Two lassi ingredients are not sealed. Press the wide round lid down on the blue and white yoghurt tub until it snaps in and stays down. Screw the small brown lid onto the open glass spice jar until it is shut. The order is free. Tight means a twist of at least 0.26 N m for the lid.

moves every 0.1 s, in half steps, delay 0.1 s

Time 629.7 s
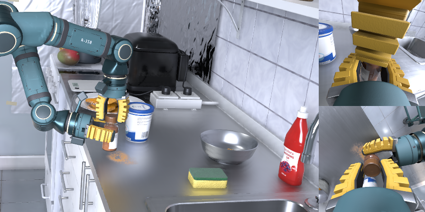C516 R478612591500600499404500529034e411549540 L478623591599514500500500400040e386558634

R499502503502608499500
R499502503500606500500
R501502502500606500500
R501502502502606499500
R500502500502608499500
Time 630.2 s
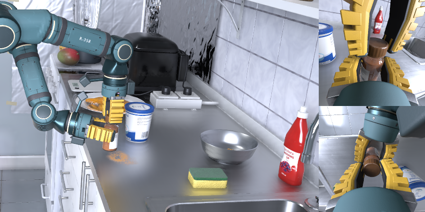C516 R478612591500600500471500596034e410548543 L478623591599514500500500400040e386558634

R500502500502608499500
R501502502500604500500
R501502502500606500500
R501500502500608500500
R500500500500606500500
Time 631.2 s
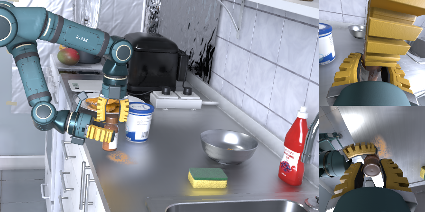C516 R478612591499600500600501504034e406547549 L478623591599514499499500400040e386558634

R502500499502552499500
R502500499502544499500
R502500499499534498500
R503500501499518498500
R503500501
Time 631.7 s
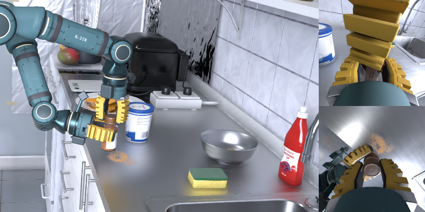C516 R478612591499600500594500466034e405547551 L478623591599514499499500400040e386558634

hold
hold
R502500499501508497500
R503500501499516498500
R503500501500518500500
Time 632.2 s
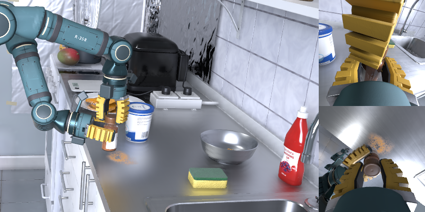C516 R478612591500600500592500461034e405547551 L478623591599513499499500400040e386558634

R501500502500518500500
R500500500
hold
hold
R502500499501504497517
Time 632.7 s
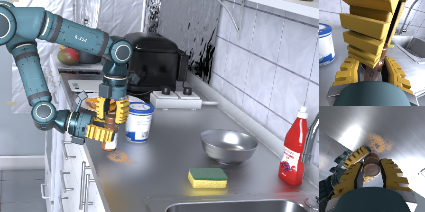C516 R478612591499600500589500453034e405548551 L478623591599514498498500400040e386558635

hold
hold
R503498501500504500500
hold
R500500500
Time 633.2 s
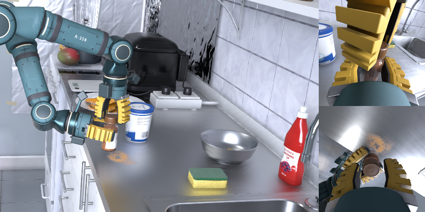C516 R478612591500600500588500452049e405547551 L478623591599514500500500400039e386558634

R498498501
R498478501
R499456498
R501442495
R502434487500498500500 L503500501
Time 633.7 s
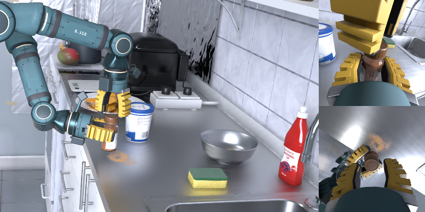C516 R478606591500600500588500452049e404546551 L478623591599514500500500400039e386558634

R492430470500488500500 L517506506
R477428453500478500500 L533512509
R468436445500474500500 L530514508
R469444446500472500500 L519518505
R476456459500478500500e479446459 L512522505
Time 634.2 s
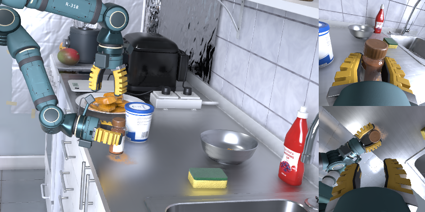C516 R473587580500600500594500467049e399529544 L484626592599514500500500400039e388562633

R483470471498484501500 L509522504
R491486484 L504514502
hold
hold
R503500501
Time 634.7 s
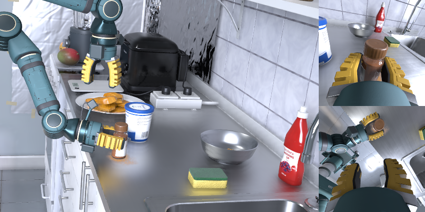C516 R470582575500600500597500476049e395521537 L485629593599513500500500400039e389566633

hold
L500504500501500502533
hold
hold
hold
hold
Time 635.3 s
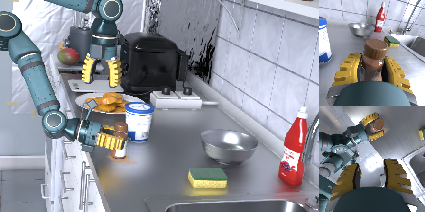C516 R470582575500600500597500476049e395521537 L485629593599514500500500400047e389566632

hold
L496500500
L477498500
L456494500e489478513
L437488500e483468519
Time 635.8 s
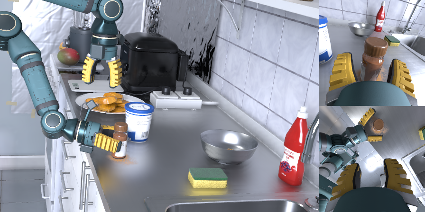C516 R470582575500600500597500476049e395521537 L483630593599514500500500400071e388565633

L427486501e479468524
L422482501e476464526
L421474500e475462524
L426472499e476464519
L428472500e475464517
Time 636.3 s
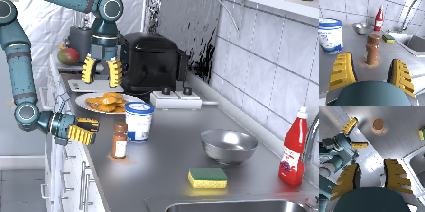C516 R470582575500600500597500476049e395521537 L464625593599514500500500400071e382556639

L444478500
R500500500 L461484500
L479492500
hold
hold
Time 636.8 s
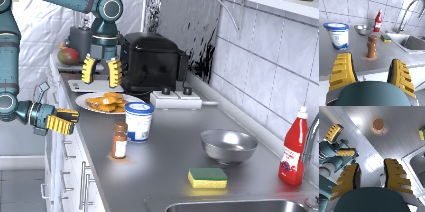C516 R470582575500600500597500476049e395521537 L450620593599514500500500400071e378549643

hold
hold
hold
hold
hold
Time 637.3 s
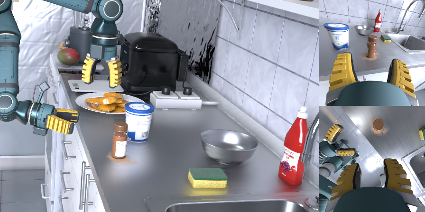C516 R470582575500600500597500476049e395521537 L450620593599514500500500400071e378549643

hold
hold
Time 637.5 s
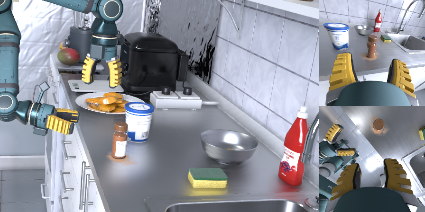C516 R470582575500600500597500476049e395521537 L450620593599514500500500400071e378549643

hold
hold
hold
hold
hold
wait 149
done
